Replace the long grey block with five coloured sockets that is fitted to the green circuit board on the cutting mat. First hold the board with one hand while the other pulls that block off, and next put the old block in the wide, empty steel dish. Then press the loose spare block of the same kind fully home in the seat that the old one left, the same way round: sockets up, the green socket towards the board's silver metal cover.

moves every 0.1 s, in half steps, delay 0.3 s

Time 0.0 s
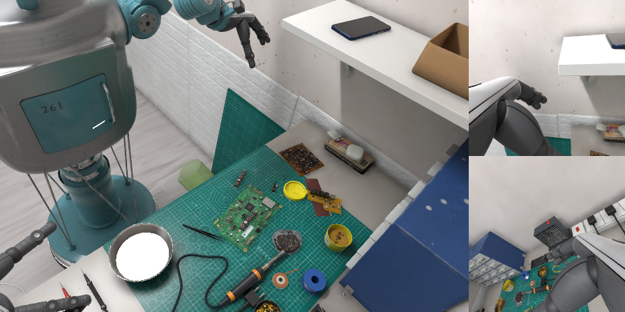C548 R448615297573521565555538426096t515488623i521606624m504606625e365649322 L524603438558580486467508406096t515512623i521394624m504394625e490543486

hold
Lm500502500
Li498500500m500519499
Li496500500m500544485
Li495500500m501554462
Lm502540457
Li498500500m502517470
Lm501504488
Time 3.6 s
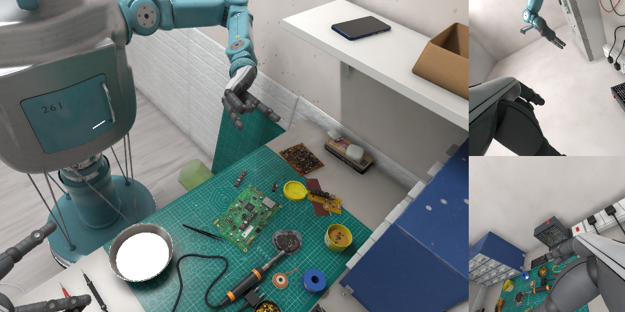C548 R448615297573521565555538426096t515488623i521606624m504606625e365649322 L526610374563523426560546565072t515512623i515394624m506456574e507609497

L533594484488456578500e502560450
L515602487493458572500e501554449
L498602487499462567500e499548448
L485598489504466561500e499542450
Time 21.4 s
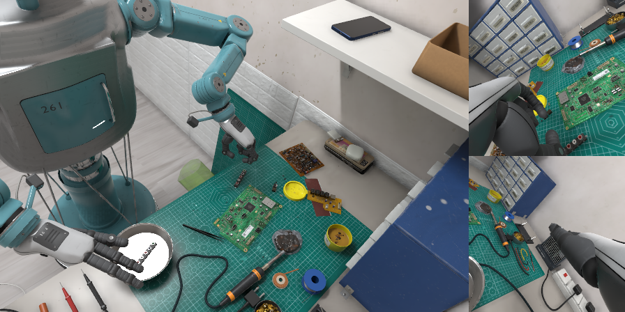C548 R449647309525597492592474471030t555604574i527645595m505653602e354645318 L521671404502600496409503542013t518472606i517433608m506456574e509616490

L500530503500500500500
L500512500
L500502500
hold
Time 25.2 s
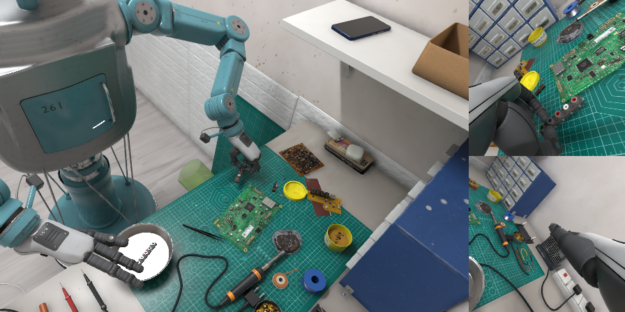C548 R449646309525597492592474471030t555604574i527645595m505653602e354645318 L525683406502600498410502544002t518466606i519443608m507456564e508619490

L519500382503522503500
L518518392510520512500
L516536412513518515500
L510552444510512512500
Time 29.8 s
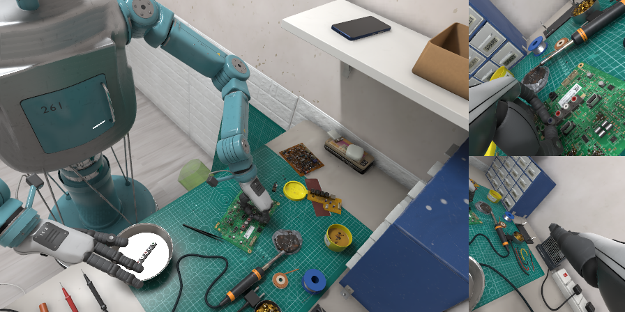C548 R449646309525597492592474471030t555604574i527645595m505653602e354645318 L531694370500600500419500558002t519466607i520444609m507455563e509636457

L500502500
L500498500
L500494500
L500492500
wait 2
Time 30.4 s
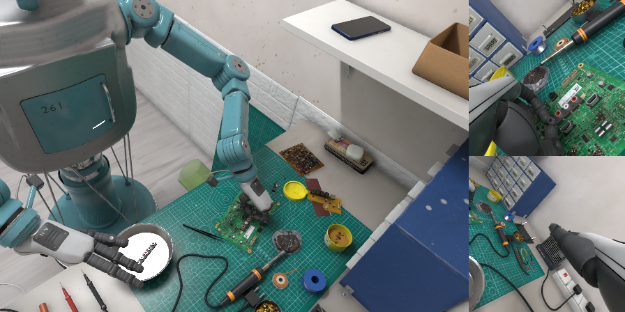C548 R449647308525597492592474471030t555604574i527645595m505653602e354645318 L531694370499600500419499558002t519466607i520444609m507455563e509636457

L500498500
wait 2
L500504500
L500506500
L500508500
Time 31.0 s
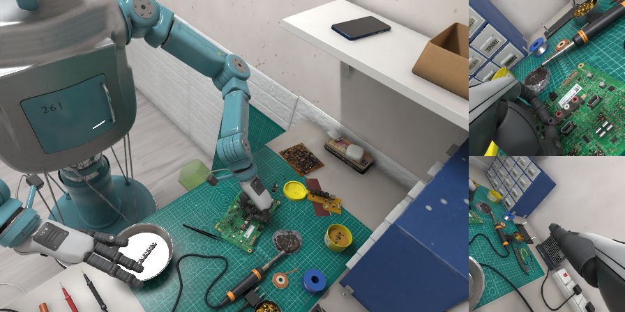C548 R449647309525597492592474471030t555604574i527645595m505653602e354645318 L531693370500600500419500558002t519466607i520444609m507455563e509636457

L500506500
hold
hold
L500504500t500496499i500504498
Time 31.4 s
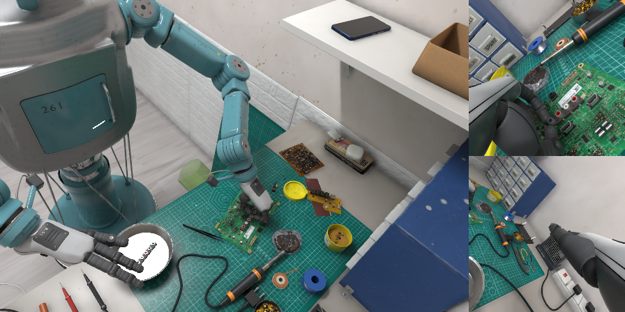C548 R449647309525597492592474471030t555604574i527645595m505653602e354645318 L531694370500600500419500558003t519467607i519444609m507455563e509636457

Lt500500501i500501500
Lt500501500i500499500
Lt500502500i500498500
Lt500503500i500497500
Lt500503500i500497500
Lt499508501i499489500m500501504
L500502500t498508501i498489499m500502507
Lt498507501i498490499m500501508
Lt498504499i498497499m500500506
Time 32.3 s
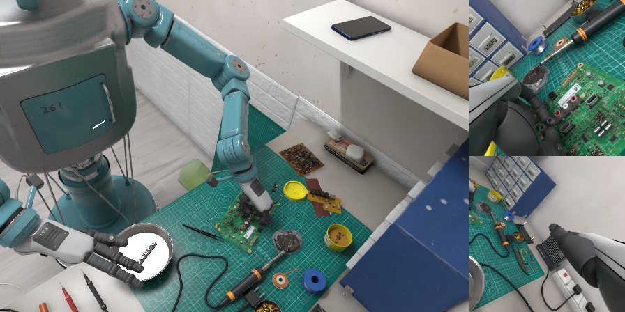C548 R449647309525597492592474471030t555604574i527645595m505653602e354645318 L531694370500600500419500558007t519470607i519441608m507455563e508636457

L500494503t498503499i500502500m500499504
L500478503m500500503
L500456500499500499500t498500499
L497440500496500496500t500496500i500501500
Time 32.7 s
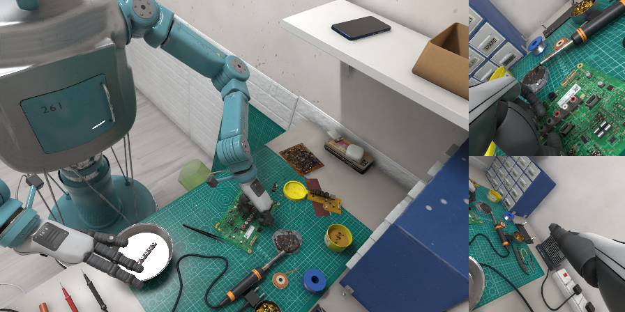C548 R449647309525597492592474471030t555604574i527645595m505653602e354645318 L531694370499600500419499558019t518477606i517430607m507457572e508636457

L489430506488500489500t501495500
L479424514479500478500t501496501e507480542
L472432518475500474500
L474448517474500476500
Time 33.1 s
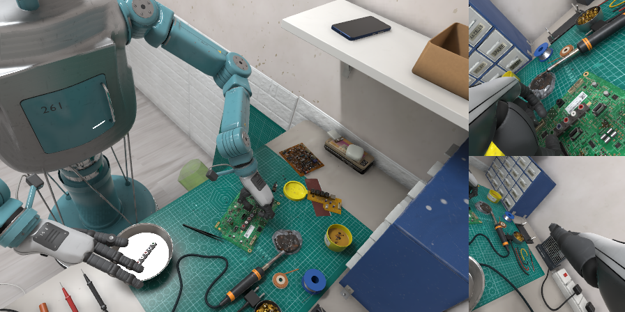C548 R449647308525597492592474471030t555604574i527645595m505653602e354645318 L530684370502600498419503558016t516476606i518433607m507457574e510633460

L481468512479500481500
hold
L497498500
hold
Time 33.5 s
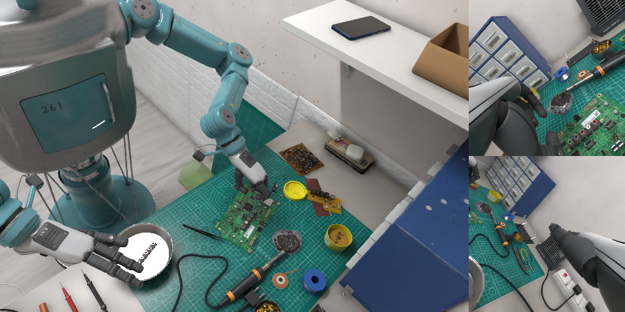C548 R449647309525597492592474471030t555604574i527645595m505653602e354645318 L526671373519596480421527555013t517473607i518433607m507457574e510631469

L500500500
hold
hold
hold
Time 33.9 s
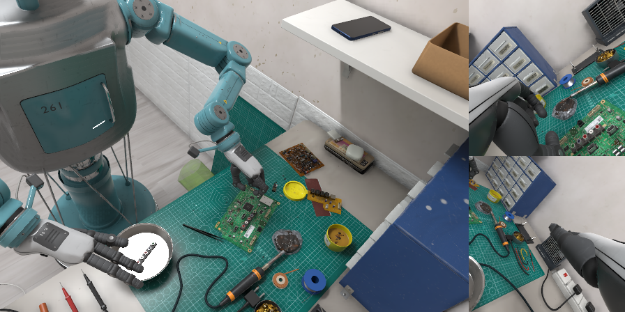C548 R449647309525597492592474471030t555604574i527645595m505653602e354645318 L525670373521595478422530554013t517473607i518433607m507457574e510632470

hold
hold
hold
hold
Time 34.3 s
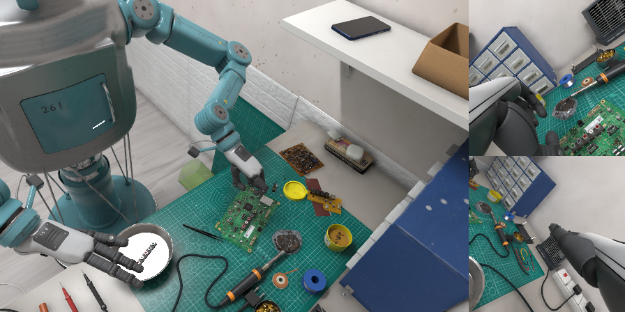C548 R449647309525597492592474471030t555604574i527645595m505653602e354645318 L525670373521595478422530555013t517473607i518433607m507457574e510632470

hold
hold
hold
hold
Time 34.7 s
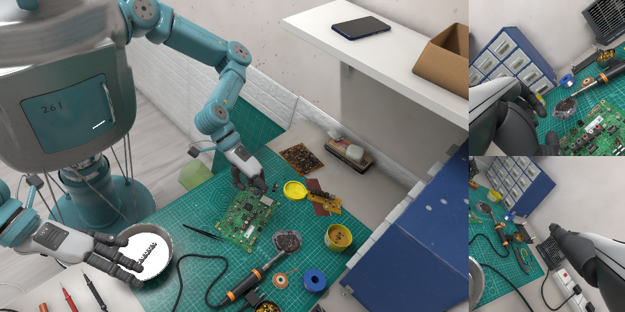C548 R449647309525597492592474471030t555604574i527645595m505653602e354645318 L525670373521595478422530555013t517473607i518433607m507457574e510632470

done
